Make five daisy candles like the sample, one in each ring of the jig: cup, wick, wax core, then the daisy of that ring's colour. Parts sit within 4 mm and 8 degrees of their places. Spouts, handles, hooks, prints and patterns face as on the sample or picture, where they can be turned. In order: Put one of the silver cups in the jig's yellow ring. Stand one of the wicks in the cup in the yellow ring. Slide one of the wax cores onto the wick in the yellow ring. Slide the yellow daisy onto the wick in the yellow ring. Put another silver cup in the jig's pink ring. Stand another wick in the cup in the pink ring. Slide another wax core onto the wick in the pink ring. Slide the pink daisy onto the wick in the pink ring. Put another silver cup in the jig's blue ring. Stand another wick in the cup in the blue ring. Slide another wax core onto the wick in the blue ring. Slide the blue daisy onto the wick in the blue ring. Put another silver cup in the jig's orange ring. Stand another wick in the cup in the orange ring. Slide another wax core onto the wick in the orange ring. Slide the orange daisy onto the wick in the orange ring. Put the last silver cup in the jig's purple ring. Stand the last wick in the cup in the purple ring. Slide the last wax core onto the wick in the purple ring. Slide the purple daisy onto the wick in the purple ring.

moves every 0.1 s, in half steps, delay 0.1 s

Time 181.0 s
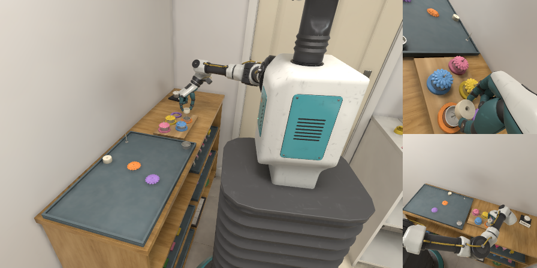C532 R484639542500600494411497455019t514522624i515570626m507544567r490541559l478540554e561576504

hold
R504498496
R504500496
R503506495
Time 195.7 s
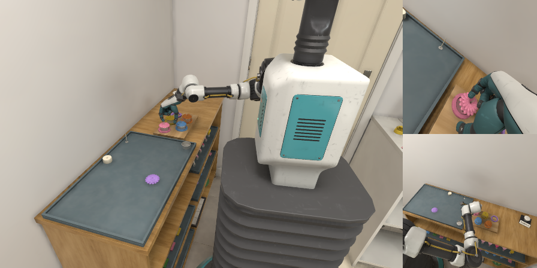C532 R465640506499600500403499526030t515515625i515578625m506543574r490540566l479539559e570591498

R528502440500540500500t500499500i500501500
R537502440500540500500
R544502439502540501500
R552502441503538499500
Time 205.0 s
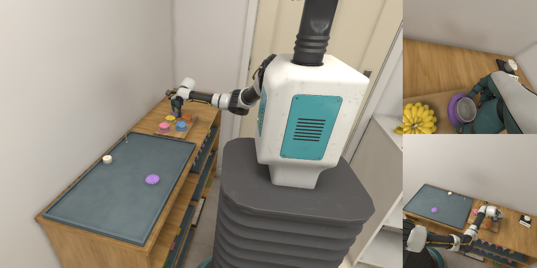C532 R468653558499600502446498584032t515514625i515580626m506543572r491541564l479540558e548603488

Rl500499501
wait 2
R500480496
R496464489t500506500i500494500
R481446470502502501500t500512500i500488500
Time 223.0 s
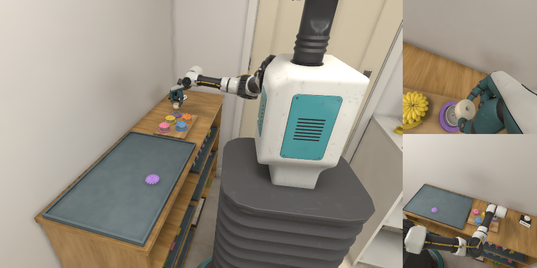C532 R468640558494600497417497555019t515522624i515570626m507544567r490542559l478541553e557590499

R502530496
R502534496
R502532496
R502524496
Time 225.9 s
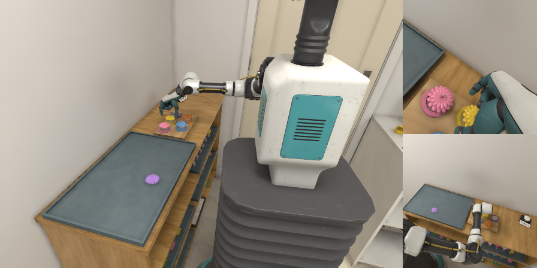C532 R461641523496600497403497522041t515508625i515586626m507543574r490540566l479539559e565590498

R485496387500466500500
R486498385501466498500
R488498386501468498500
R489500385500468500500
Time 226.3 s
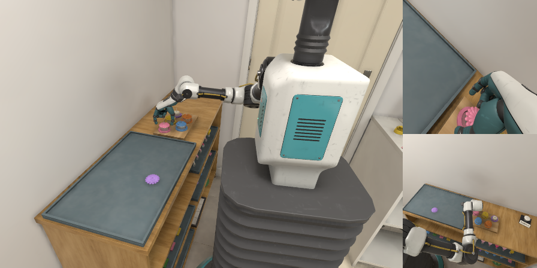C532 R459641503497600497400497501041t515508625i515586626m507543574r490540566l479539559e564598494

R491502384500466500500
R492500386500466500500
R494500387501466498500
R497500386501466498500
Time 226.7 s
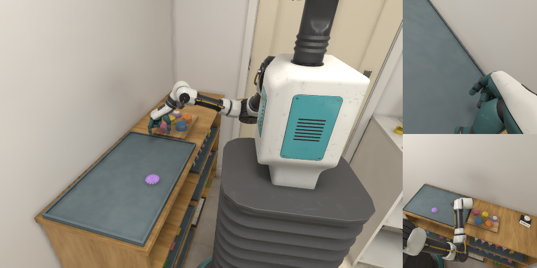C532 R457641478498600497403498475041t515508625i515586626m507543574r490540566l479539559e559611483

R499500387500468500500
R499500386500468500500
R501500386502468501500
R502500385502466501500
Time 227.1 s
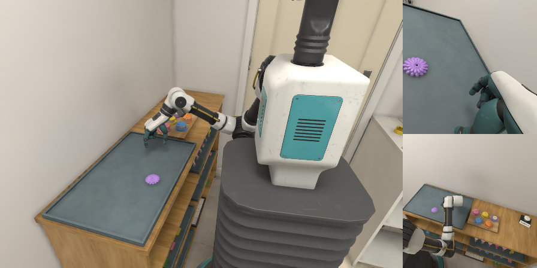C532 R457642458499600498410498456041t515508625i515586626m507543574r490540566l479539559e551624464

R505500384502466501500
R507500387501468498500
R509500393501470498500
R507500410500474500500
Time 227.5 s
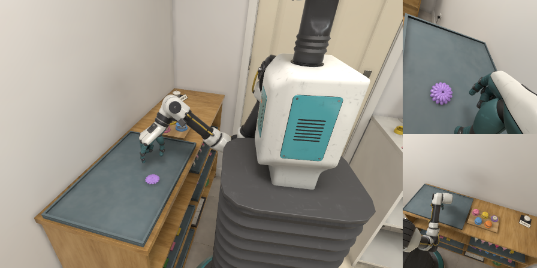C532 R458643432499600499424499435041t515508625i515586626m507543574r490540566l479539559e543632437

R506500436500480500500
R505498464500488500500
R503498486
hold
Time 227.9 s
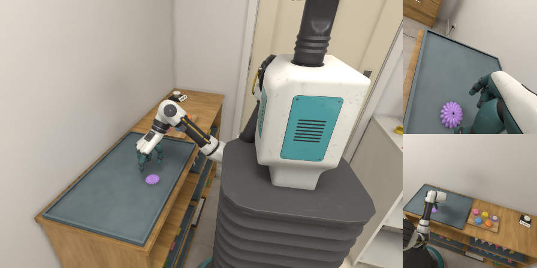C532 R459643421499600499433499426041t515508625i515586626m507543574r490540566l479539559e539631419

R501498498
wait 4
R499498497
hold
hold
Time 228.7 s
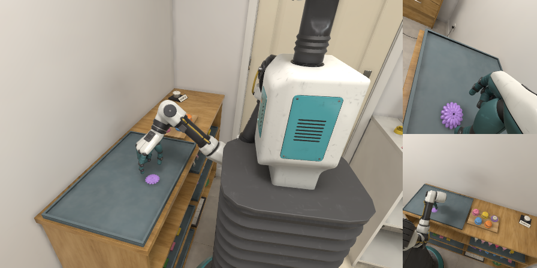C532 R459643421499600498433498426041t515508625i515586626m507543574r490540566l479539559e539631419

R501498498
hold
R501500498
R501504498
R501504498
hold
R501498498
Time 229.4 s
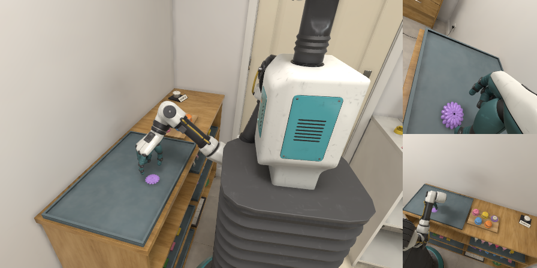C532 R459644421499600498433498426041t515508625i515586626m507543574r490540566l479539559e540631419

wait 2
Rt500507500i500497500
hold
Ri500497500
Rt500504500i500496500
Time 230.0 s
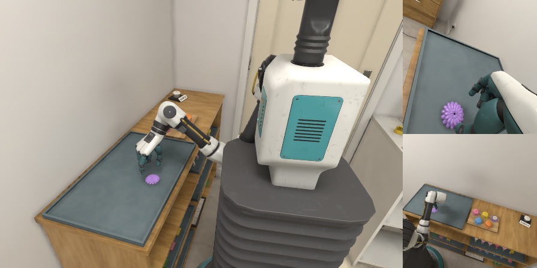C532 R459644421499600498433498426035t515513625i515584626m507543574r490540566l479539559e540631419

Ri500496500
Rt500503500i500496500
Rt500503500i500495500
Rt500504500i500495500
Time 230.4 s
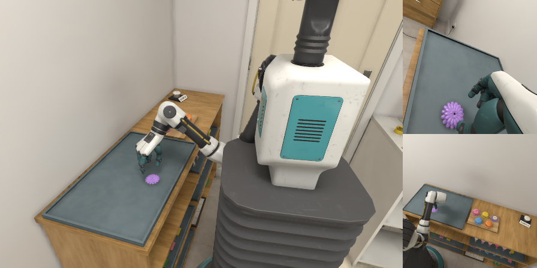C532 R459644421499600498433498426029t515517625i515579626m507543574r490540566l479539559e540631419

Rt500504500i500494500
Rt500504500i500494500
Rt500504500i500493500
Rt500504500i500493500
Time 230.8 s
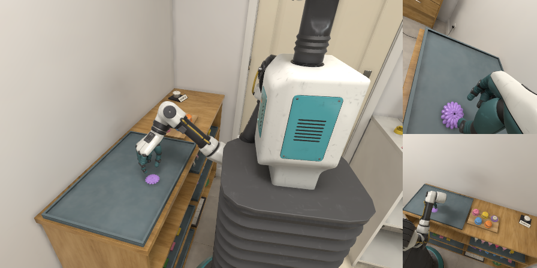C532 R459644421499600498433498426021t515522625i515572626m507543574r490540566l479539559e540631419

Rt500505500i500493500
Rt500505500i500493500
Rt500505500i501493500
Rt500505500i501493500
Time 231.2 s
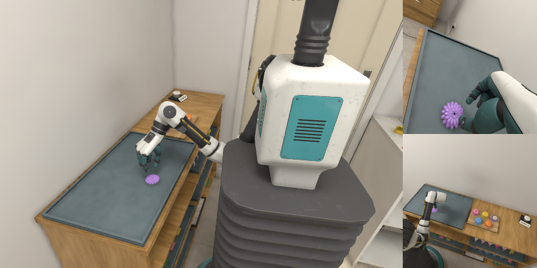C532 R459644421499600498433498426012t515526625i515564626m507543574r490540566l479539559e540631419

Rt500505500i501493500
Rt500505500i501493500
Rt500505500i501493500
Rt500505500
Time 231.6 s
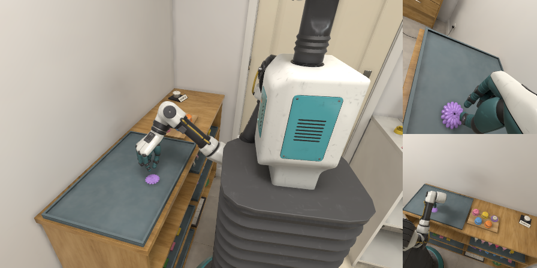C532 R459644421499600498433498426002t515532625i516556626m507543574r490540566l479539559e540631419

Rt500506500i500496499
Rt500506500
Rt500506500
Rt500504499i500497499
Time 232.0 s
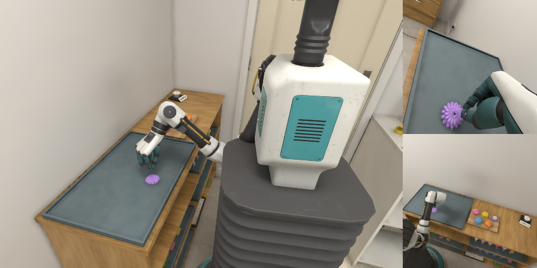C532 R459644421499600498433498426000t515538625i517551626m507543574r490540566l479539559e540631419

Rt500505498i501495498m500500498r500500498l500500499
Rm500500497r500500497l500500498
Rm500500497l500500497
Rm500500497r500500497
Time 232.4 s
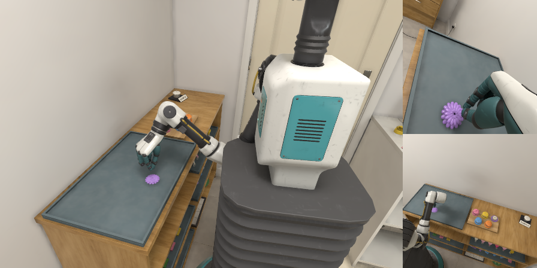C532 R459644421499600498433498426000t515540625i517551625m507544572r490540564l479539558e540631419

R502496496502496501500m500500497l500501498
R502496496502492501500
R501494498502484501500t500496500i499505501m499500500l501500500
R501492498500480500500t500480501i498521502m500500503r500500502l500500502
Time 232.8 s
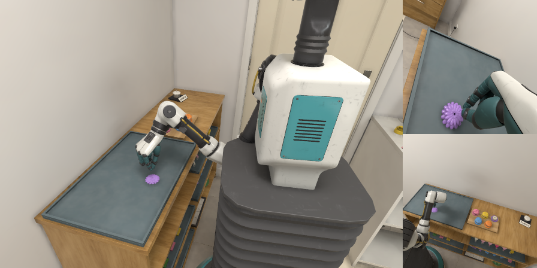C532 R459644420499600499436499423000t515540625i517551625m507544569r490540562l478540556e540631419

R501492498500482500500t500474501i498530501m500500505r500501503l500499504
R503494499500488500500t500473499i499529499m500500502r500501503
Rt500484499m500500502r500500502l500500502
hold
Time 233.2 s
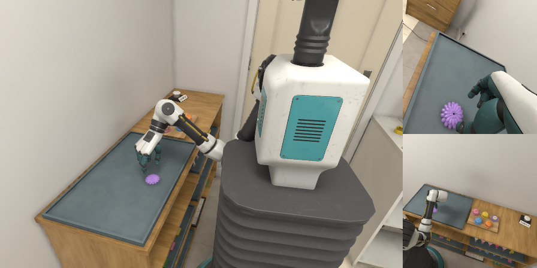C532 R459643421499600499445499417034t515513625i515582626m506543573r490541565l478539559e537631422

hold
Rt500499500m500500501
hold
R500510496
R500534496
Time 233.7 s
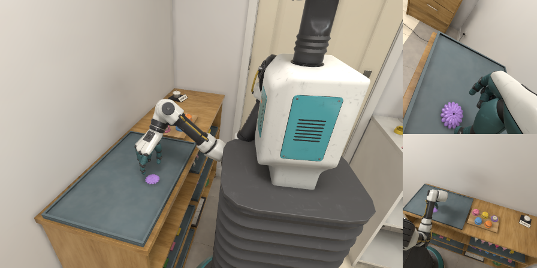C532 R459643421499600499445499417042t515508625i515586625m506543574r490540566l478539559e537631422

R502554496
R503558499
R501548498
R501532498
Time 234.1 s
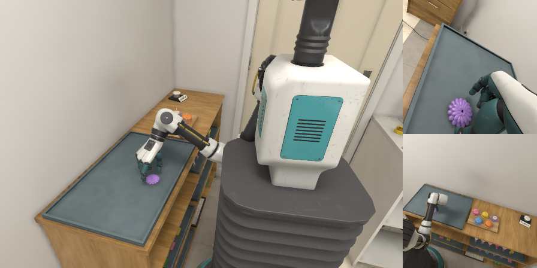C532 R459654420499600499445499417042t515508625i515586625m506543574r490540566l478539559e541632422

R501516498
R501504498
hold
hold
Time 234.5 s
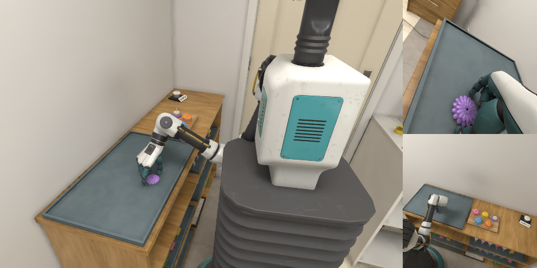C532 R459657420499600499445499417042t515508625i515586625m506543574r490540566l478539559e543632422

Rt500504500i500495500
hold
Ri500495500
Rt500504500i500495500
Rt500504500i500495500
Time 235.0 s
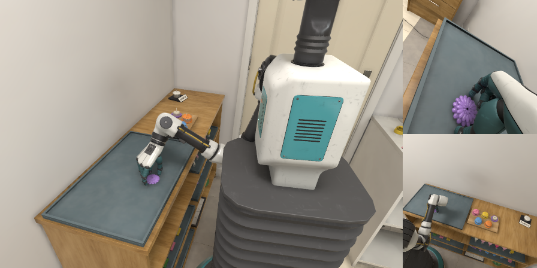C532 R459657420499600500445499417039t515508624i515582625m506543574r490540566l478539559e543632422

Rt500504500i500495500
Rt500505500i500495500
Rt500501500i500499500
Rt500504500i500496500m500500499
Rt500506500i501495499m500500497r500500497l501500497
Rt500507500i501494499
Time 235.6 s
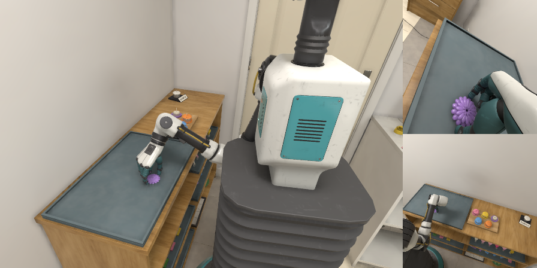C532 R459657420499600499445499417035t515509624i515577626m506543574r490540565l478539559e543632422

Rm500500497
Rm500500497r500500497l500500498
Rm500500497l500500498
hold
R501498498m500500497r499501498l500501498
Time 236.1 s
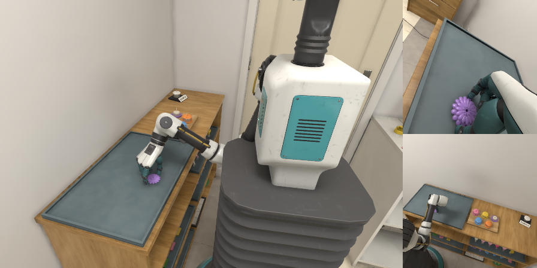C532 R459657420499600500445499417034t515510624i515576625m506544569r491540561l479539555e543632422

R500484500
R501466507500504500500
R503450535502516501500
R506446564500528500500
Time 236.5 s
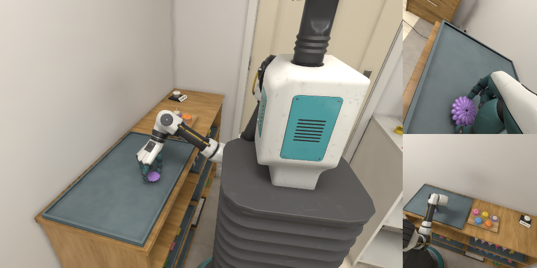C532 R459653422499600499443499418034t515510625i515576625m506544566r490541559l478540554e542632422

R509448585500534500500
R510454592500538500500
R507466593500538500500
R507480593500538500500
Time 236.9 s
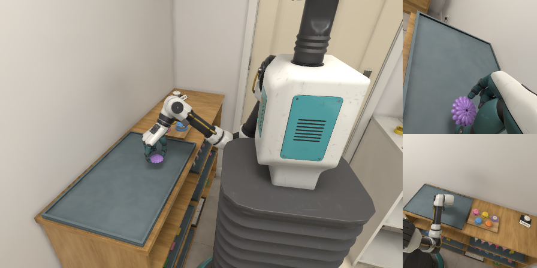C532 R461644439499600500425499434034t515510625i515576625m506544566r490541559l478540554e546631441

R507488593500540500500
R510492592500540500500
R507492593500540500500
R508492596502540501500t501507500m500501500
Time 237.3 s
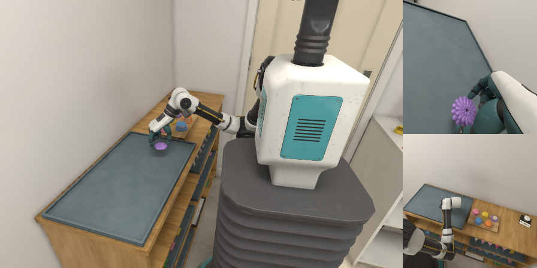C532 R462642459499600500410499457034t515510625i515576625m506544566r490541559l478540554e556624465

R507494593502538501500
R507494593502538501500
R507492593500538500500
R507492593500540500500
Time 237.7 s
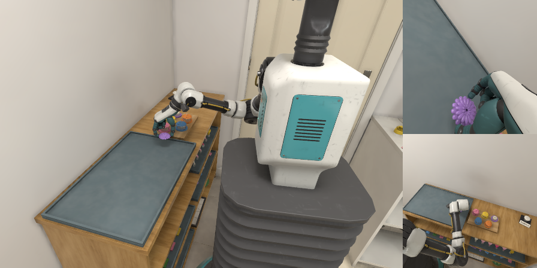C532 R463641478499600500401499483034t515511625i515576625m506544566r490541559l478540554e564611483

R507492593500540500500
R507494593502540501500
R507492593502538501500
R507494593500538500500
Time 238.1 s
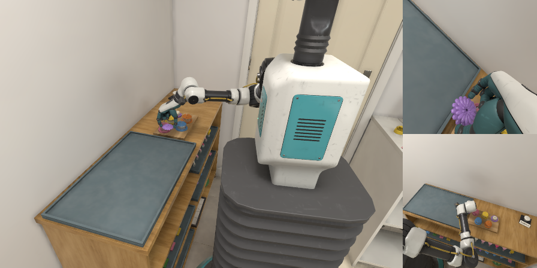C532 R464640498499600500401499511034t515511625i515576625m506544566r490541559l478540554e569597494

R508494596500540500500
R507496593502540501500
R507494593503540499500
R507494593501540498500
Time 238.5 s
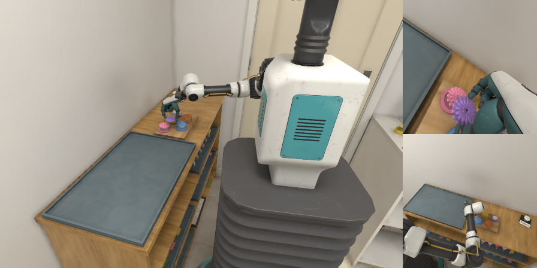C532 R465639515499600500406499534034t515511625i515576625m506544566r490541559l478540554e570589499

R507496593500540500500
R508498591502538501500
R507496593502538501500
R507496593503538499500
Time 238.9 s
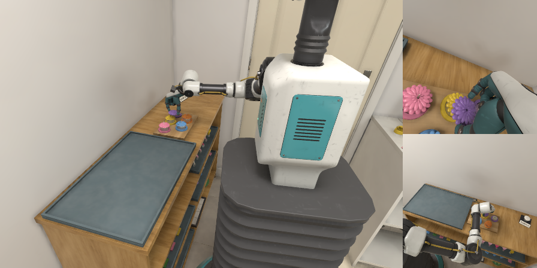C532 R467639537499600500421499561034t515511625i515576625m506544566r490541559l478540554e565591498

R507498589503538499500
R506500581502536501500
R505504561500526500500
R504508536501516498500
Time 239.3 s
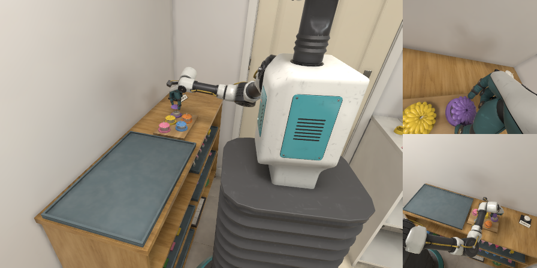C532 R468639553499600501437499578034t515511625i515576625m506544566r490541559l478540554e555596494

R502506514
hold
R501496498502500501500
R502496496
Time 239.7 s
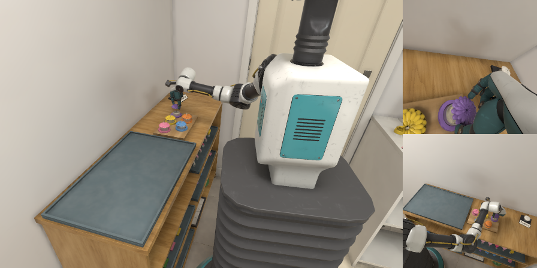C532 R468641559500600501443500582034t515511625i515576625m506544566r490541559l478540554e549598493

hold
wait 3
R503494499
hold
hold
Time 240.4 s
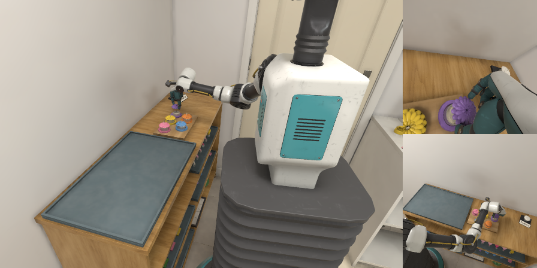C532 R468641558500600501443499582034t515511625i515576625m506544566r490541559l478540554e550598493

hold
R502496496
R502500496
R502508496
R502516496
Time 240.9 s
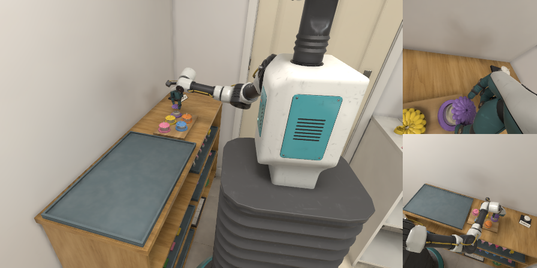C532 R468641559500600501443499582034t515511625i515576625m506544566r490541559l478540554e550598493

R501522498
R501524498
R499522497
R499514497t500504500i500496500
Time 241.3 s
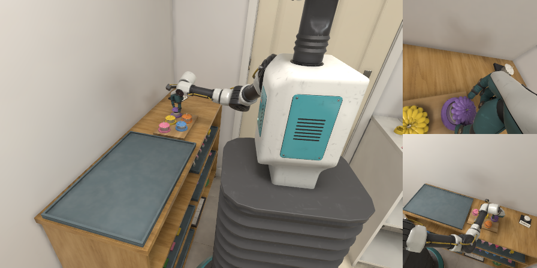C532 R468647559500600501443499582034t515511625i515576625m506544566r490541559l478540554e549600491

R502508496t500501500i500499500
Rt500499500i500501500
Rt500497500i500503500
Rt500495500i500505500
Rt500491500i500512500m500499504r500500502l500500502
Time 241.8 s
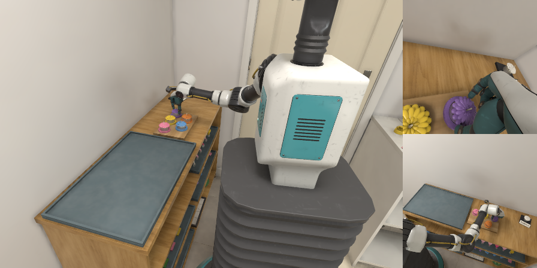C532 R468649558500600501443499582037t515509625i515578625m506544566r490541559l478540554e548601490

Rt500496500i500510500m500499505r500499505
Ri500506500m500500506
Rm500500504r500500504l500500502
Rr500500502
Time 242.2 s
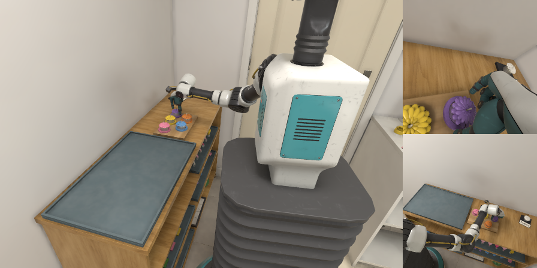C532 R468649559500600501443499582048t515503625i515589625m506543571r490540563l478540556e548601490

Rr500500502l500500502
Rm500500501
hold
Rl501500501
R500488496
R501474494l501499501
R494454481t500495500i500505500
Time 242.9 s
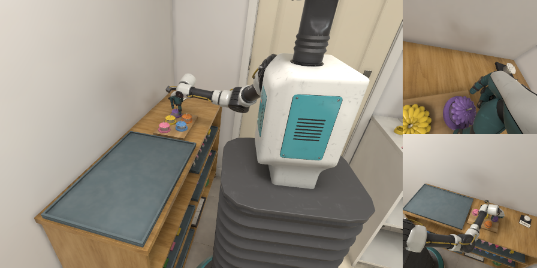C532 R468649559500600501443499582047t515504625i515589625m506543574r490540566l478540558e548601490

R480440459
R467432436
R460430424
R457432420
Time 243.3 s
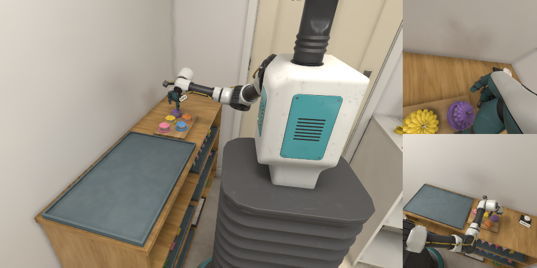C532 R464638551500600501443499582054t515499625i515594625m506544574r490540566l479539559e549600491

R457436420
R459438421
R458438423
R465446436
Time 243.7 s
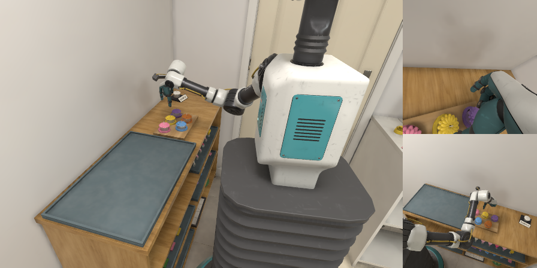C532 R456625536500600501443499582055t515499625i515594625m506544574r490540566l479539559e542603487

R476462454
R488478474
hold
R502494496
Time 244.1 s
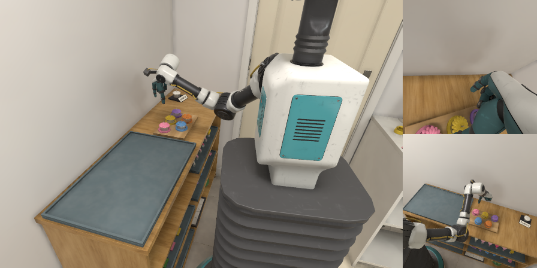C532 R450618526500600501443499582055t515499625i515594625m506544574r490540566l479539559e533606481

hold
hold
hold
hold
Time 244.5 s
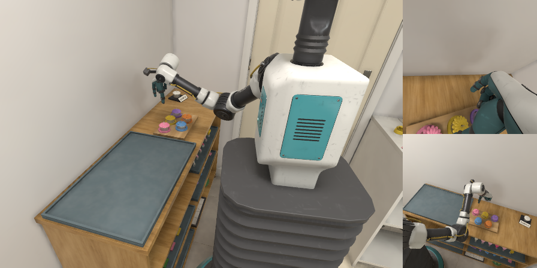C532 R450617526500600501443499582055t515499625i515594625m506544574r490540566l479539559e532606481

hold
hold
hold
hold
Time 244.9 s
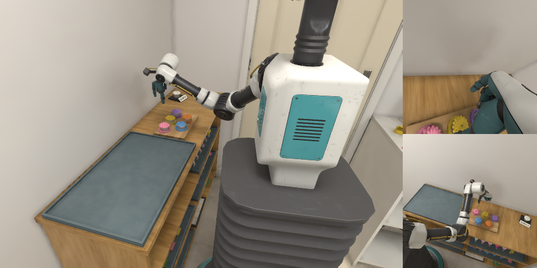C532 R450618525500600501443499582055t515499625i515594625m506544574r490540566l479539559e532606481

hold
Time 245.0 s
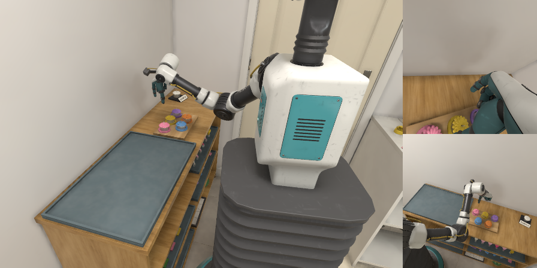C532 R450618526500600501443499582055t515499625i515594625m506544574r490540566l479539559e532606481

hold
hold
hold
hold
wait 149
done
